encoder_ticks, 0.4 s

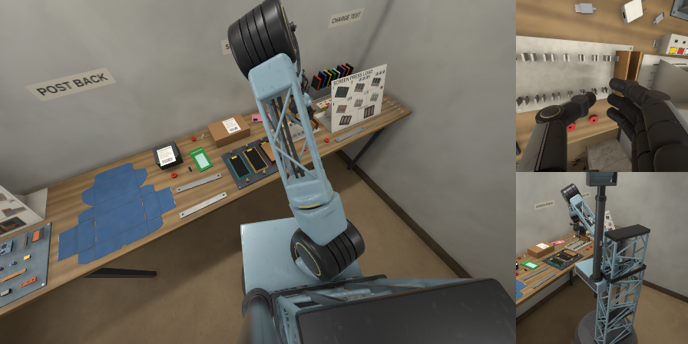R joints -24 45 -42 102 16 32 50, 765 -173 110, 13 -35 -93, 33 -87 38, 19, tips 0 -22 176, 30 21 178, 0 20 178, -30 21 178. Torso joints 489. Base. Camera 8 195 805, 52 -7 -85, -14 -99 0
1777,2556,1566,3203,2232,2417,2618,19,0,-22,176,30,21,178,0,20,178,-30,21,178,489,0,0,2048

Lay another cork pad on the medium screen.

1881,2601,1608,3103,2246,2442,2565,13,0,-18,175,30,18,177,0,16,178,-30,19,177,489,0,0,2048
